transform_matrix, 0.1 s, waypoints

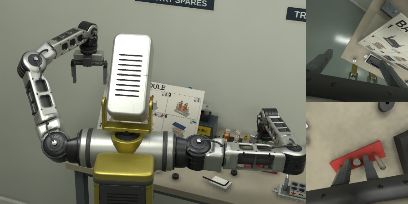R 335 -502 27, 0 0 -100, 48 88 0, 29. L 487 188 284, 0 0 -100, 0 -100 0, 110. Base. Camera -1213 -106 1078, 89 2 -46, 4 -100 3
right matrix: -0.875 0.483 -0.001 0.335 0.483 0.875 0.001 -0.502 0.002 0.001 -1.000 0.027; gripper: 0.029
left matrix: 1.000 0.001 0.001 0.487 0.001 -1.000 0.000 0.188 0.001 0.000 -1.000 0.284; gripper: 0.110
base: 0.000 0.000 0.000

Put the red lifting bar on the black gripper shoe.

right matrix: -0.880 0.475 -0.001 0.335 0.475 0.880 0.002 -0.502 0.001 0.001 -1.000 0.027; gripper: 0.000
